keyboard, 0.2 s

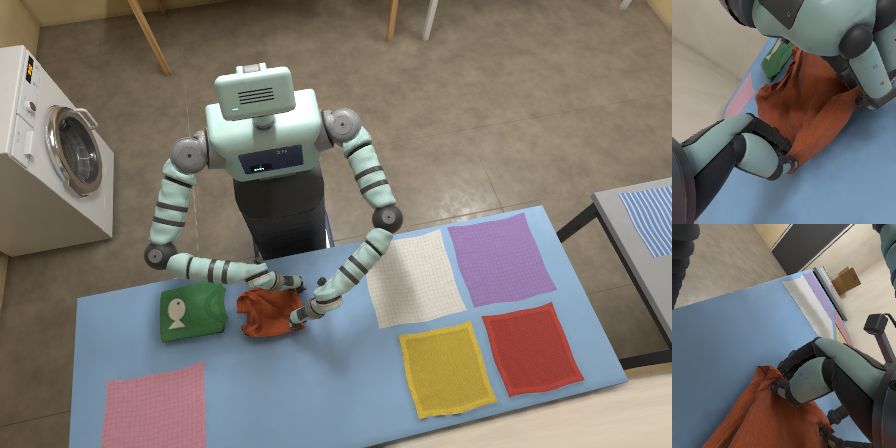R -134 1330 382, 2 99 -11, 99 0 17, 3, tips 13 34 102, 18 48 105, 4 50 105. L -108 1327 272, 3 99 -10, 95 0 30, 0, tips 13 -32 104, 18 -45 104, 3 -45 104. Base. Camera 2147, 0 90 43, 100 0 0

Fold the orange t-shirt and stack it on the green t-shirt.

R> r3 x3 L> a1 r3 x1
